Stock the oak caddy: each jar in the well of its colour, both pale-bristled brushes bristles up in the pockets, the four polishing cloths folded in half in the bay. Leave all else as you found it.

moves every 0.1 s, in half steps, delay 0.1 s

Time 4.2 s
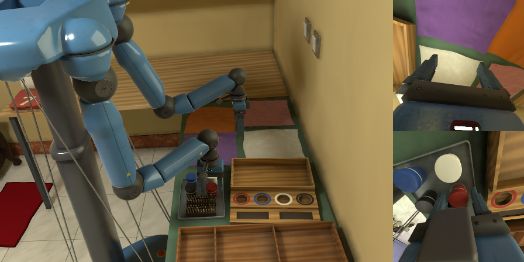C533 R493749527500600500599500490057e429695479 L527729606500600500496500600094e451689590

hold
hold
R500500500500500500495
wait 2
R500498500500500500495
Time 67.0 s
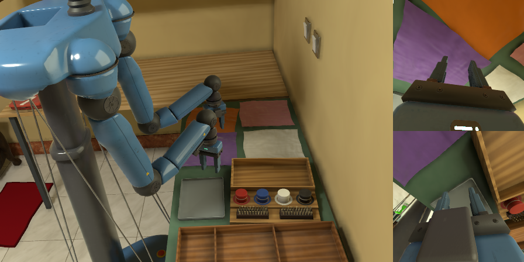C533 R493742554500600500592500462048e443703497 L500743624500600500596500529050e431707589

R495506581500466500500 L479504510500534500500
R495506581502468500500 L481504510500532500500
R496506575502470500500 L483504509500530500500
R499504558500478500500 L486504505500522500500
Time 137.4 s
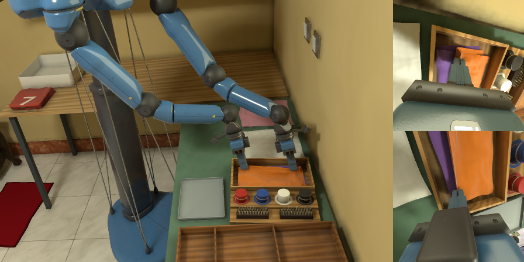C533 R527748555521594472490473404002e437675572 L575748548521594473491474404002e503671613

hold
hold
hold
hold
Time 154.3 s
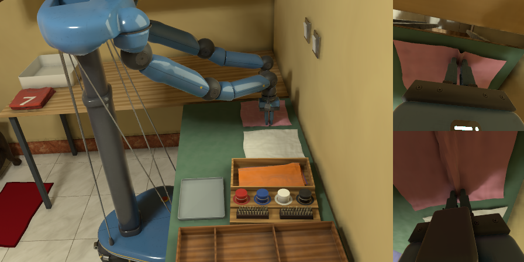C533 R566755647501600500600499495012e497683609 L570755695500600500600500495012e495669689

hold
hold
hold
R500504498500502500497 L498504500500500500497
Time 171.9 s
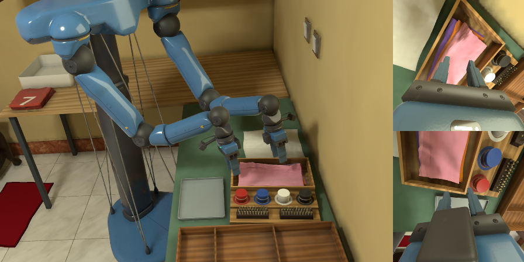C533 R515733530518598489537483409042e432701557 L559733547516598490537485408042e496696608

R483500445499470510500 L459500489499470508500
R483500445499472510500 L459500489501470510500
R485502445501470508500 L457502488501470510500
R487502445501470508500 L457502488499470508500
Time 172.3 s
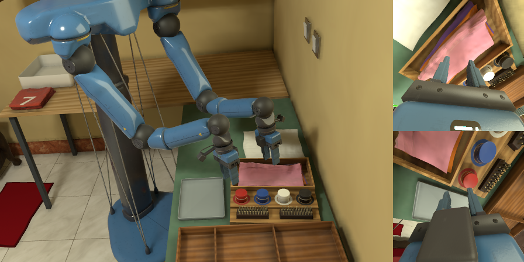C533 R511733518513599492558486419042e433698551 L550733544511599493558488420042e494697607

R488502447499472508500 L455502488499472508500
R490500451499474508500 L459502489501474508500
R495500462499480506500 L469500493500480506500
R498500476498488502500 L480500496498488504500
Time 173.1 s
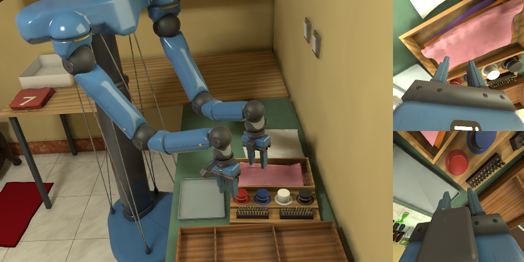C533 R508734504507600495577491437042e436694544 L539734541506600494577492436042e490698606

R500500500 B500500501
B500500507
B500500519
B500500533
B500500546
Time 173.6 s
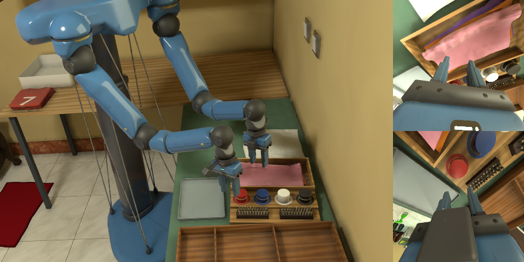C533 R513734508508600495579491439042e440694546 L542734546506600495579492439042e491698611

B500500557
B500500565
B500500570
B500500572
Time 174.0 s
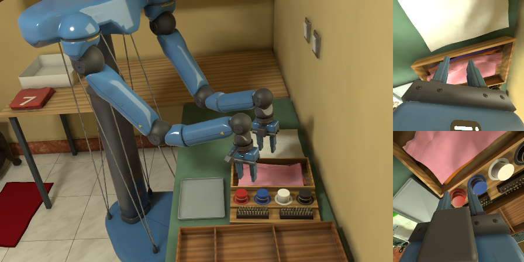C533 R535734533508600497590491457042e455694554 L556734576507600496590492457042e492698627

B500500573
B500500571
B500500566
B500500558
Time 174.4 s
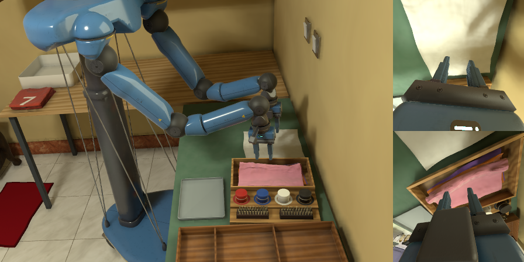C533 R550734559509600498596491475042e469694566 L562734606508600497596492475042e490698646

B500500548
R500498498500500498500 B500500535
B500500522
B500500509
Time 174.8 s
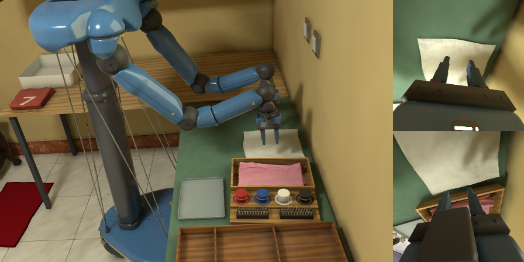C533 R558734579509600499599491488042e475694573 L563734627508600498599492488042e487698655

hold
hold
R493500491 B500500501
R486498479
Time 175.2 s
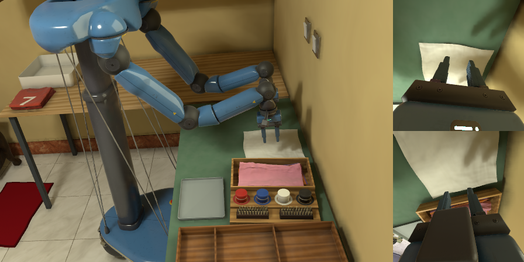C533 R558734580510600499599490489042e475695573 L563734628508600499599492488042e487698655

R477498460
R467500445
R459500437
R455500438
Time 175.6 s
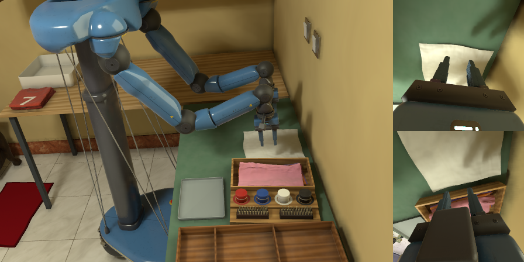C533 R552734571510600500599490489042e469699569 L563734629508600499599492489042e487698656

R455500440500498500500
R455500440
R453500442
R451502444
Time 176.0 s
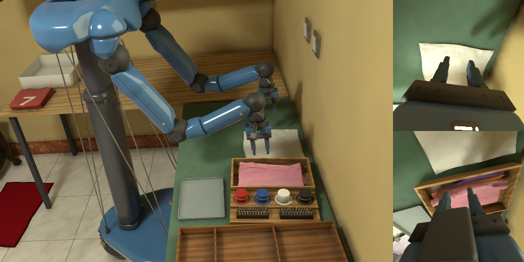C533 R542734557510599500599490490042e461704563 L563734628508600499599492489042e487698656

R451506446
R454510452
R463512465
R476512478
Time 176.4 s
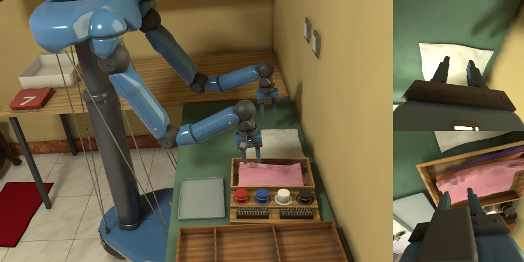C533 R532735546510599500599490490042e453708560 L563734628508600499599492489042e487698656

R489520491
R498530498
R500532502
R500530502
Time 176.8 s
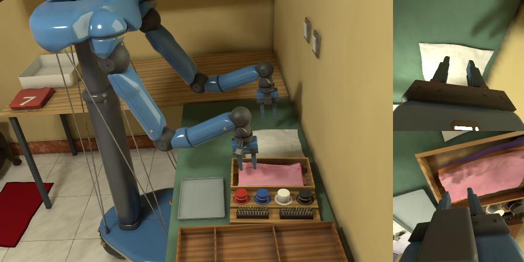C533 R530741544510600500599490490042e450709561 L563734628508600499599492489042e487698656

R500524506
R501518510
R502514520
R502512528
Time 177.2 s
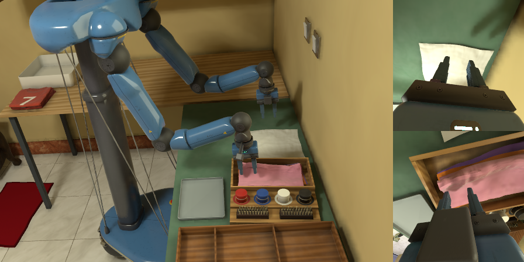C533 R530746546510600500599490490042e449710562 L563734628508600499599492489042e487698656

R503508534
R503502534
R503500534
R503500532
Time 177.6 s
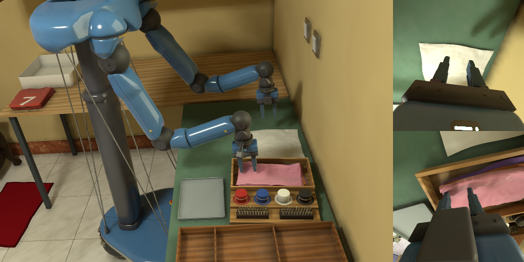C533 R531747553510600499599490490042e449710564 L563734628508600499599492489042e487698656

R504496522
R503492510
R502482504
R502472504
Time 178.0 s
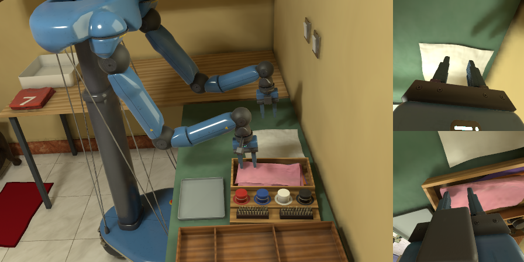C533 R531746557510600499599490490042e449710565 L563734628508600499599492489042e487698656

R502462502
R504462500
R511472493
R519486484500500498500
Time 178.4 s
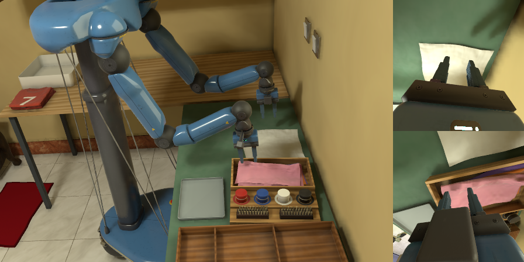C533 R532738557510600500599490490042e453708564 L563734628508600499599492489042e487698656

R536490473500500496500
R553488463500500494500
R563490461500500494500
R567492460500500494500
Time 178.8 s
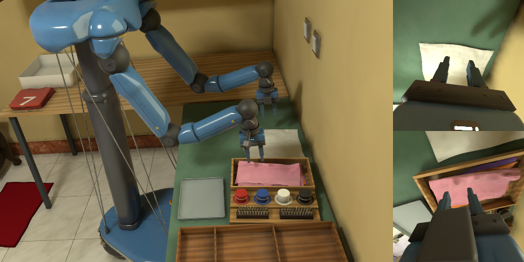C533 R542736551513599500599487490042e461704561 L563734628508600499599492489042e487698656

R569494466498500494500
R570496472497500492500
R572498476
R572500478500500494500
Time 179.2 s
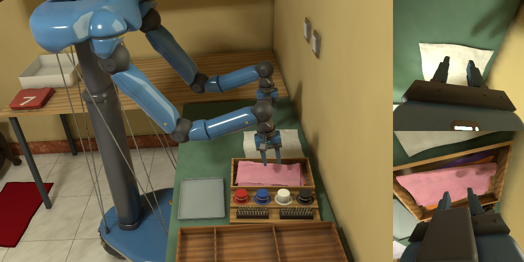C533 R557735543517599499598483490042e472696558 L563734628508600499599492489042e487698656

R573504482500500494500
R569506486500500494500
R553504490
R534504495500500496500
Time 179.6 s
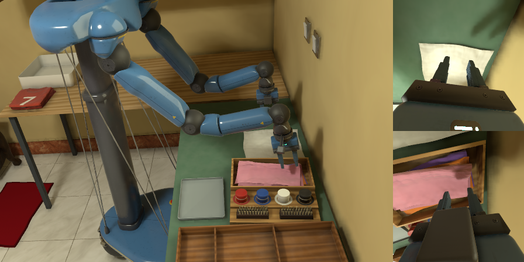C533 R572736540520598499597480490042e483686555 L563734628508600499599492489042e487698656

R516516499
R504530502
R502532502
R502526504
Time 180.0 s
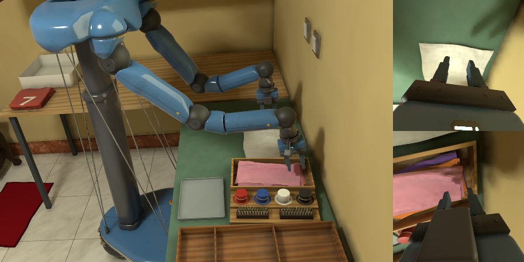C533 R576741539521598499597479490042e485684555 L563734628508600499599492489042e487698656

R503518510
R501514518
R502510526
R503508532
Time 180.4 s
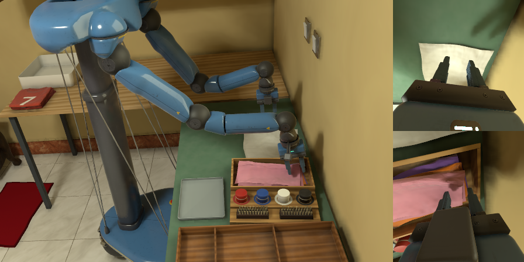C533 R576745542521598499597478490042e485684557 L563734628508600499599492489042e487698656

R503504534
R503502536
R503500532
R500498524
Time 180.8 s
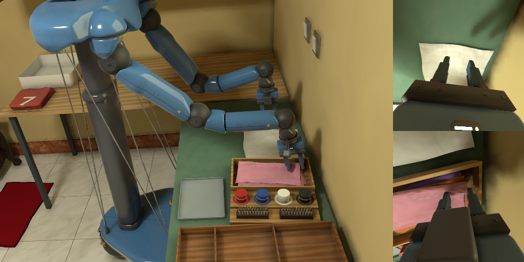C533 R577746550522598498597478490042e485684560 L563734628508600499599492489042e487698656

R499494516500500502500
R499488508
R498478504500500502500
R496470502500500504500
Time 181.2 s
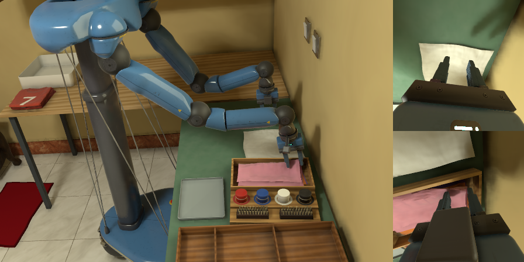C533 R577744553521598498597479490042e485684561 L563734628508600499599492489042e487698656

R496460502
R494458502500500502500
R496474502
hold
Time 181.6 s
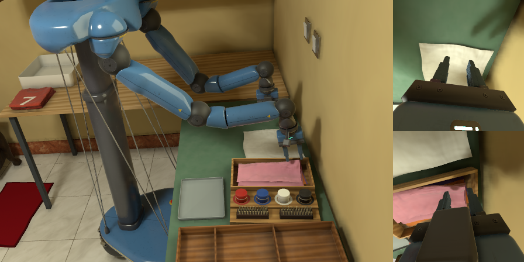C533 R576736553519598498598481490042e486684562 L563734628508600499599492489042e487698656

hold
hold
R500504500500500502500
R500510502
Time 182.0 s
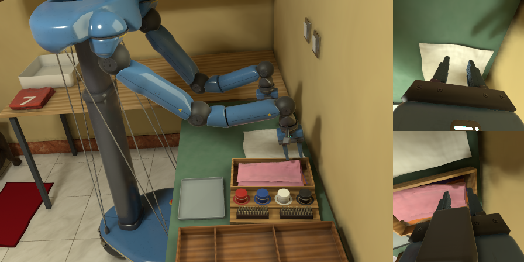C533 R576737553518598498598482490042e486683562 L563734628508600499599492489042e487698656

R502518504500500502500
R502528506
R502532504500500502500
R500534502
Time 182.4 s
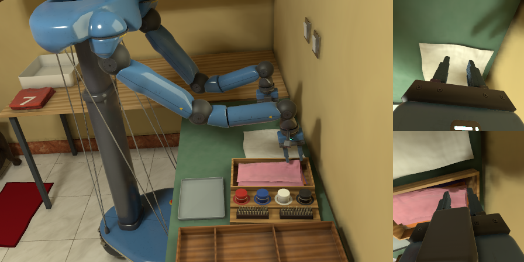C533 R577742554516599499598484490042e487682562 L563734628508600499599492489042e487698656

R500530500
R498530500
R500522500
R500512500
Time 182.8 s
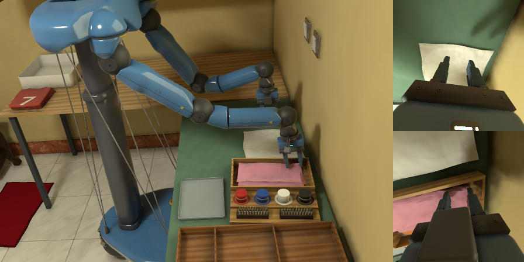C533 R577749554516599499598484490042e488681562 L563734628508600499599492489042e487698656

R500492500
R498476500
R498456500
R498444500 L500500498500498502500
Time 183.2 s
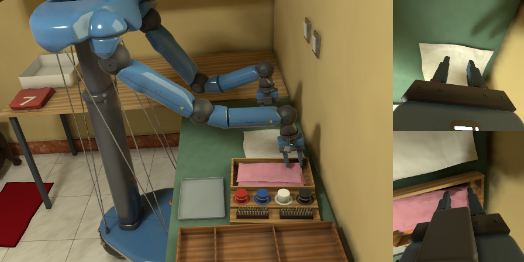C533 R577744554516599499598484490042e487682562 L563734628508600499599492489042e487698656

R497446506500500502500 L502502496500498504500
R491460517500500504500 L503502494500498504500
R481476540501500508500 L503502494500496504500
R471486559501498510500 L503504494500496504500
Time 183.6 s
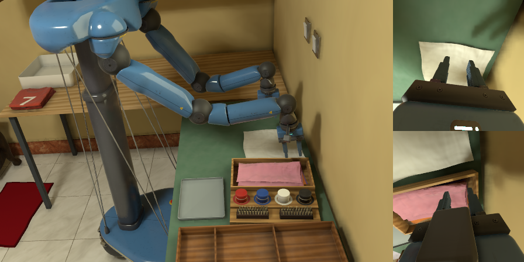C533 R574735558513599499599487490042e487682564 L564734627505600499599495491042e489696655

R465494561501496512500 L504504496500498504500
R465500559501496512500 L503502494500496504500
R466504555501496512500 L503502494500496506500
R466506549501496510500 L501502494
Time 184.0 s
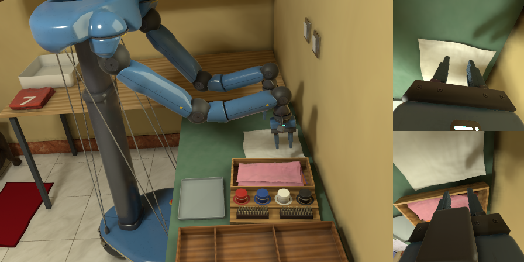C533 R567735571505600500600495493042e485685570 L565735626501600500600499494042e491694653

R473506536501496508500 L502502496500498502500
R482504524 L502502496500498502500
R491502511502498502500
R498502502502500502500
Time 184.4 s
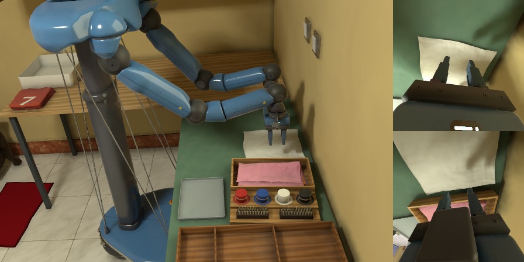C533 R563736577501600500600499495042e483687572 L565736625499600500600501494042e492693653

hold
hold
R500502500 L500504500
R502508500 L500508500
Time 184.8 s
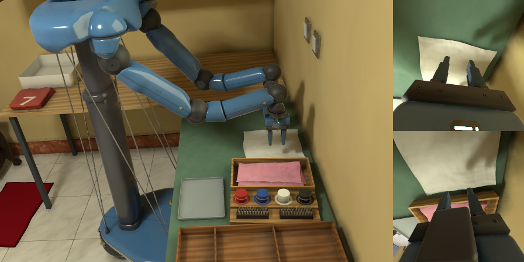C533 R563736577501600501600499495042e483687572 L565736625500600500600500494042e492693653

R504518498 L502518500
R506528498500498500500 L504528498500498500500
R506534498 L504534498
R504538498 L504538498
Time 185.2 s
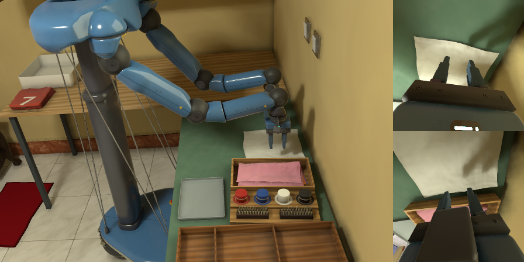C533 R564743577500600501600500496042e484686572 L566743625499600500600501495042e492693653

R502540498 L502540498
R502540498 L502540500
R502536500 L500538500
R500532500 L500532500
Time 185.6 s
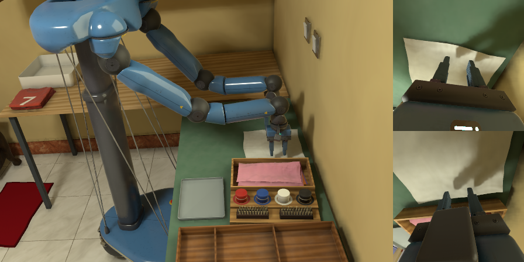C533 R565751576500600501600500496042e485685572 L567751625499600500600501495042e492693653

R500522500 L500522500
R500514500 L500512500
R498508500 L500508500
R498508500 L498508500
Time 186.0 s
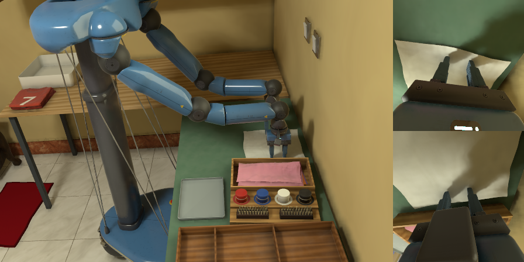C533 R565755576501600501600500496042e485685572 L567755625499600500600501495042e492693653

R500508500 L498506500
L500506500
R500504500 L500504500
hold
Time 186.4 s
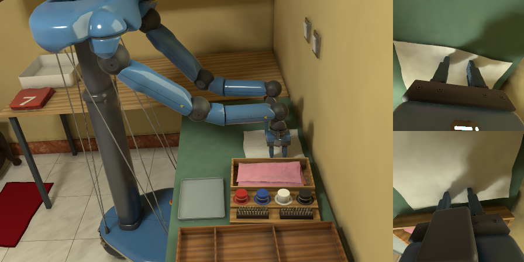C533 R565755576501600501600499496042e485684572 L566755625500600500600500495042e492693653

hold
R500504500500500500494 L500504500500500502494
hold
L500504500498500500494
hold
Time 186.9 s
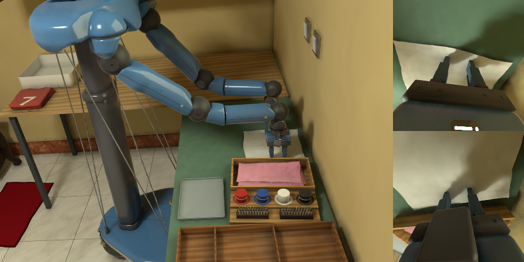C533 R565755576501600500600499496042e486684572 L567755625499600500600501495042e492693653

hold
hold
R502504500500500498496 L498504500500500502495
hold
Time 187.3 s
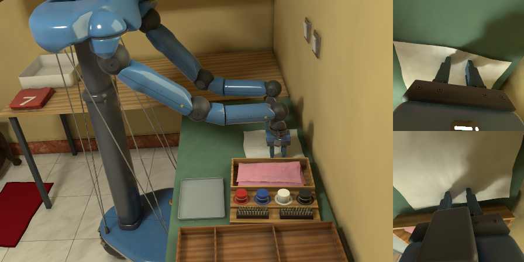C533 R564755576500600500600500496033e485684572 L567755625500600499600500495032e492693653

hold
L500504500
R502504500500498500494 L500504500500500500496
hold
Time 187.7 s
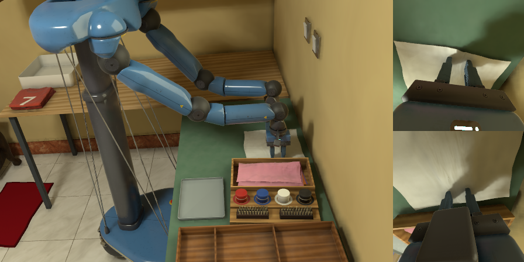C533 R564755576500600500600500496028e485684572 L567755625500600499600500495028e492693653

hold
hold
R502502500502500500496 L498504500500500502495
hold
hold
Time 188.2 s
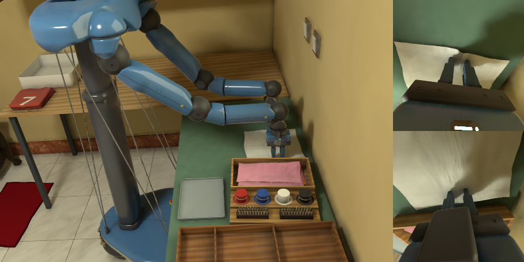C533 R564755576500600501600500496024e486684572 L567755625500600499600500495024e492693653

R500502500500500498500
R500502500500500498495 L500504500500500500496
hold
hold
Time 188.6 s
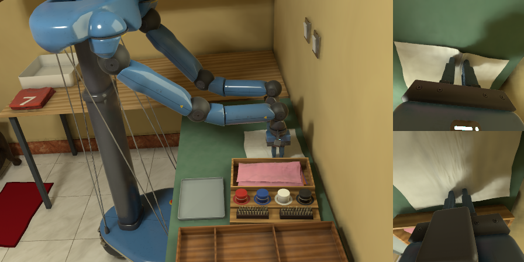C533 R564755576501600500600499496019e485685572 L567755625500600499600500495020e492693653

R502504500500500500496 L498504500500500502495
hold
hold
R502502500500500500495 L500504500500500500495
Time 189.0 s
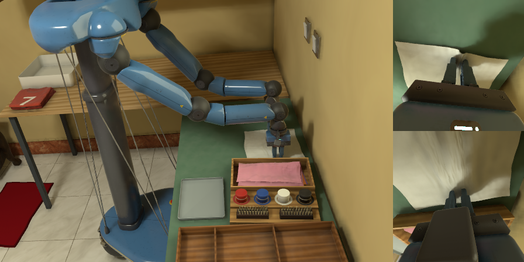C533 R564755576501600500600499496016e485684572 L567755625500600500600500495016e492693653

hold
hold
R500502500500500498497 L500502500500500502497
R500502500500500500497
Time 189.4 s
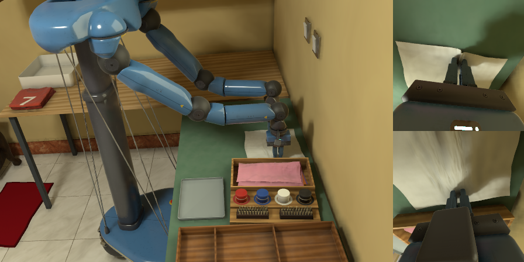C533 R565755576501600500600499496008e485685572 L567755625500600500600500495007e492693653

hold
hold
hold
R500502500502500500497 L498502500500500500497
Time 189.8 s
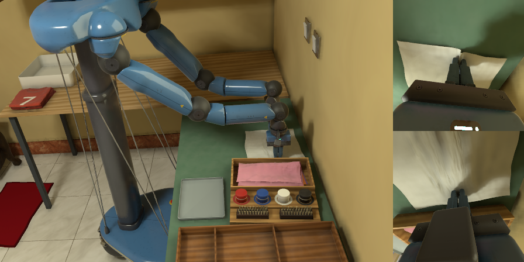C533 R564755576500600500600500496007e485684572 L567755625499600500600501495007e492693653

hold
R500502500500500500507 L498502500500500500505
hold
hold
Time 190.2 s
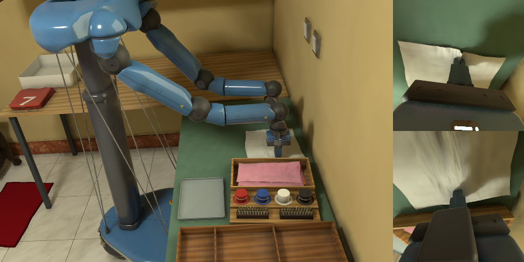C533 R564755576500600500600500496000e485684572 L567755625500600500600500495002e492693653

hold
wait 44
R500502500500500500495 L500502500500500500495
hold
hold
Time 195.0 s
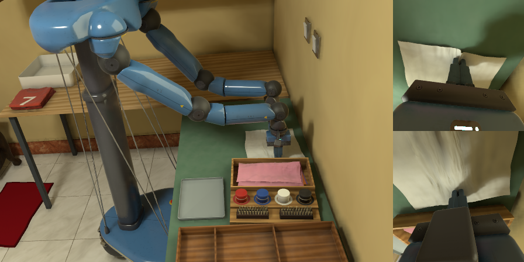C533 R565755576501600500600499496004e485684572 L566755625500600500600500495004e492693653

hold
hold
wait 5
R500494500
R500486500500500500525
